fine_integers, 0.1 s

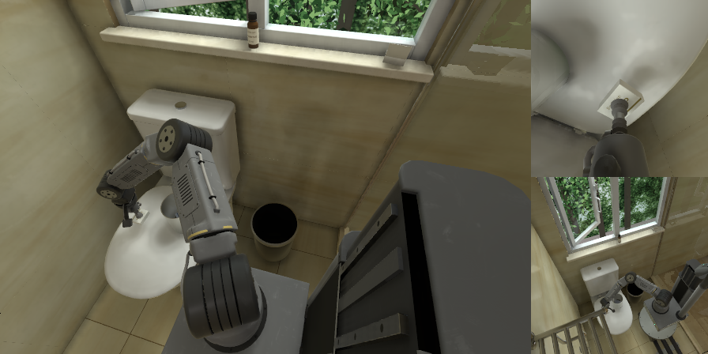R 531 -226 74, 1 0 -100, 65 76 0, 0. Camera -40 79 863, 16 -60 -78, -97 -26 0
53141,-22586,7385,10857,29415,-15,0

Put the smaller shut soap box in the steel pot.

52102,-22968,12485,10865,29456,1,0
